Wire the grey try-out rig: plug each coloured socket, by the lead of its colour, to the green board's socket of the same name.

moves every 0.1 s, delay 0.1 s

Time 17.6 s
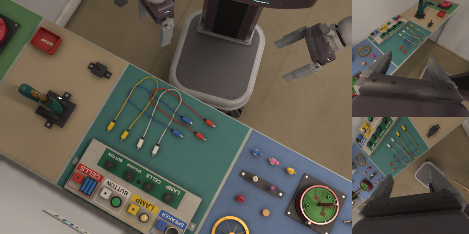C578 R484759368494597475447518583094e498651426 L568771350422558479489521597094e611669368

hold
B505500495
B518500482
R499500498 L499500498 B533499466
B545497454
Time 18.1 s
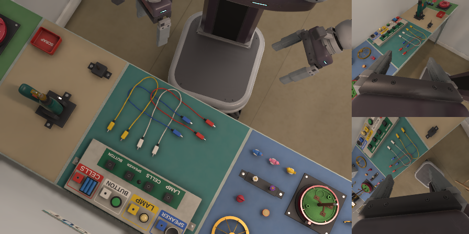C578 R481758367492596475451518585094e497651424 L564771347421558481492521597094e608669363

B550497449
B548497450
B540498458
B526499472
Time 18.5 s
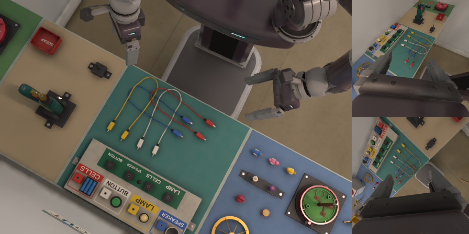C578 R463759355489597477464517592094e489651412 L541772322419559494507520598094e590669336

hold
hold
hold
hold
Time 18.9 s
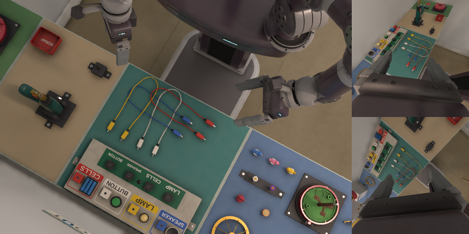C578 R460759356488597477467518593094e487650410 L538771321419558496511521597094e584668328

hold
hold
hold
hold
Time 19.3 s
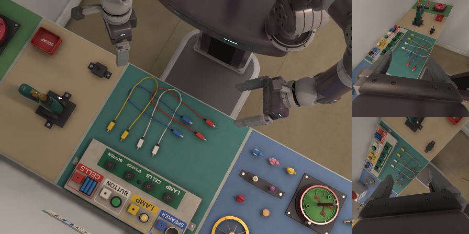C578 R459759355488597477467518593094e486651409 L537771320419558497511520597094e584669328

hold
hold
R500502499500505498500
R500505496500510496500e494499489
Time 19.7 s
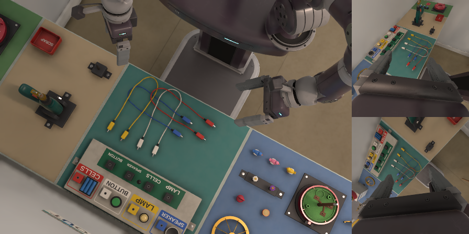C578 R460759356488597477468518593094e486651409 L538771320419558496510521597094e584669328

R501511493500518493500e490501480
R503518489499527491489e487505472
R504526484498534489500e484510464
R505532481498538488478e482515457
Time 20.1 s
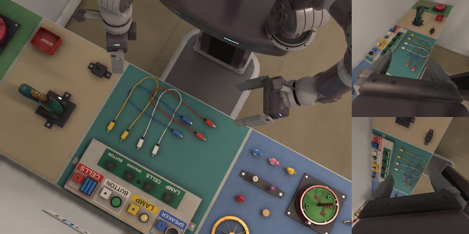C578 R461765351492598480503520598083e482651401 L537771320419558496511521597094e584669327

R506537477497540489500e484520454
R507540475495541490487e488528458 Le500500500
R507542474493541491500
R507542473491540492487
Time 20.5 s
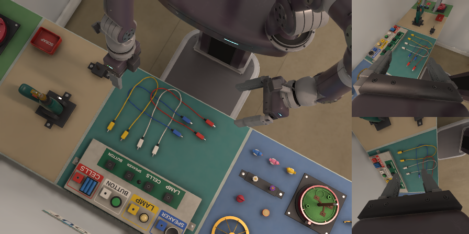C578 R464783341496598479562519576057e475661381 L537771320419558496510520597094e584669327

R507540475489537493500
R506539477487534494490
R504530482488526495500
R503517490492515497500
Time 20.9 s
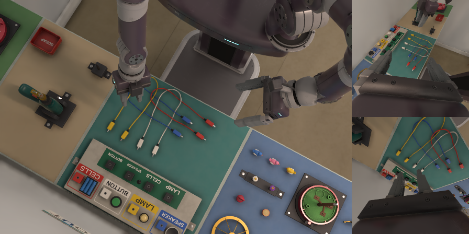C578 R466802330490594468594520529034e479683378 L537771320419558496511521597094e584668327

R501511494495510498500
R500510495495508498500e502511498
R501510494495507499500e500508491
R503511492494508498500e501509488
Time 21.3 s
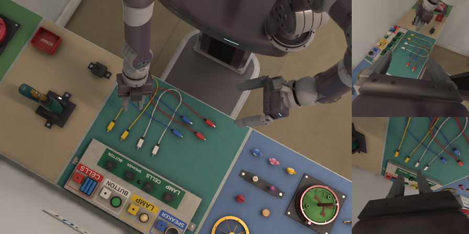C578 R466807327487592462597519513034e480692380 L537771320419558496511521597094e584668327

R503510493494508498500e501510492 Le500500499
R502510494495508498500e502511494 Le500500498
R502512494495509498496e502513491 Le500500498
R502522488490515496500
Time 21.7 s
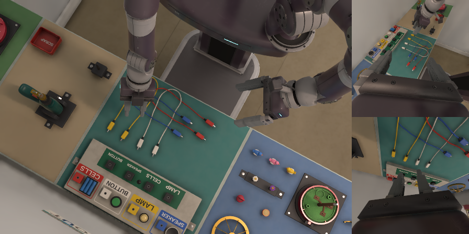C578 R468812324485589457599516499034e481696376 L537771320419558496511521597094e584668327

R503532482485521495500e505535474
R503532483485520495500
R502529486488516496500
R501523490491511497500e504528479
